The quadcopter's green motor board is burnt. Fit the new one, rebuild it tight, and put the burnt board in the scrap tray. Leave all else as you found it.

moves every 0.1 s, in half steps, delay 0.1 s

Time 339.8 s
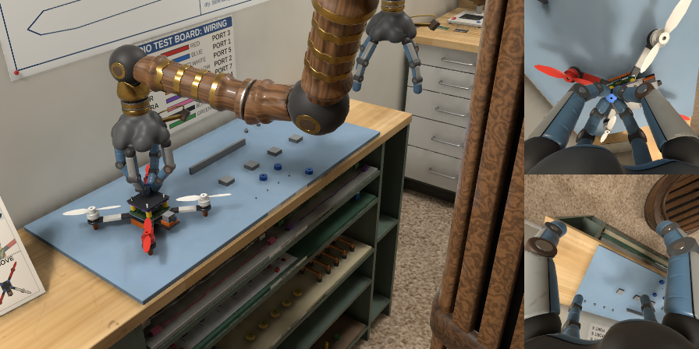C529 R581635619500600500417500444195t500390679i609500679m500609679r391500679e670576565 L430661528500600500591500458016t500517678i517500679m500481679r482501679e522597478

L499498494500602500500
L498500496502602498500
L498500496502602498500i488498493m499512493e483506484
L498498496502604500500
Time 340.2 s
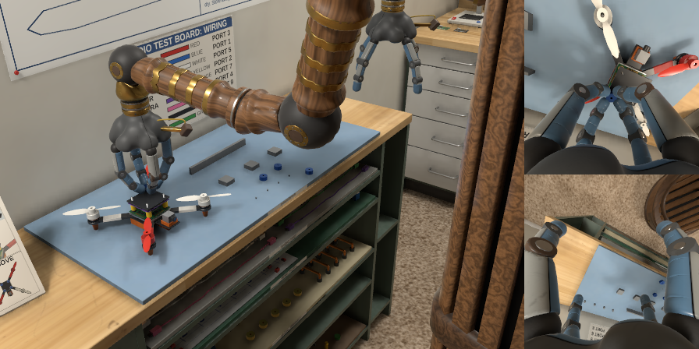C529 R581635619500600500417500444195t500390679i609500679m500609679r391500679e670576565 L429662528501600500535500406016t500517678i517500679m500481679r482501679e518600472

L498498496500602500500
L498500496500598500500
L498500496502598500500
L498498496502598500500e489500491
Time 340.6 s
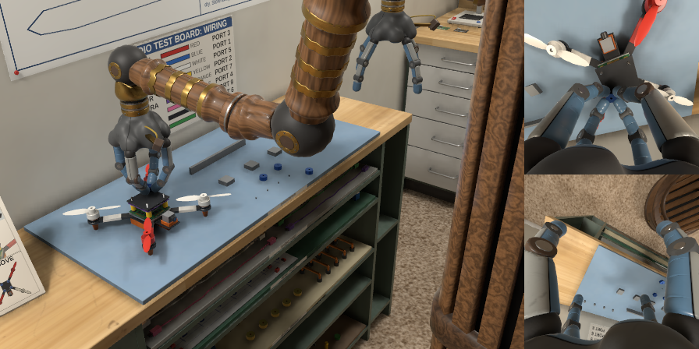C529 R581635619500600500417500444195t500390679i609500679m500609679r391500679e670576565 L429662527500600500469500405016t500516678i517500679m500481678r482501679e515601469

L498498496502598500500
L498500498500598500500
L500498498500598500500
L500498498502598500500
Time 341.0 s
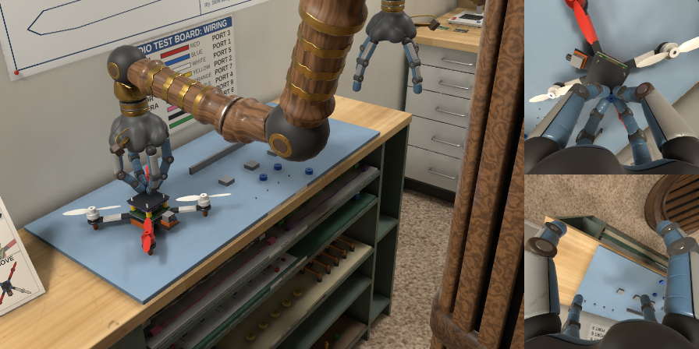C529 R581635619500600500417500444195t500390679i609500679m500609679r391500679e670576565 L429662527501600500413500451016t500516678i517499679m500481678r482501679e513602466

L498498498502598500500
L498498498502598500500e492500499
L500498498502596500500t500494497i490499495m500511495r511498495
L500498498500568502500t500498499i496500498m500505498r505499498
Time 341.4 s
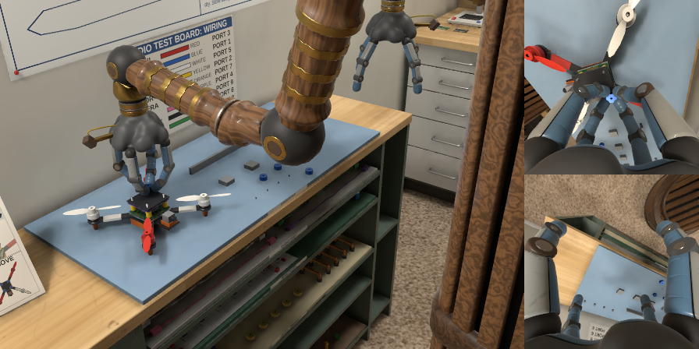C529 R581635619500600500417500444195t500390679i609500679m500609679r391500679e670576565 L429662528501600500405501532016t500516678i517499679m500481678r482501679e510602463

L498496496500532502500t500501500i501500500m500499500r499500500
Lt500501500
L500498496t500502499i502500499m500498499r499500499
Lt500502499i502500499m500498499r499500499
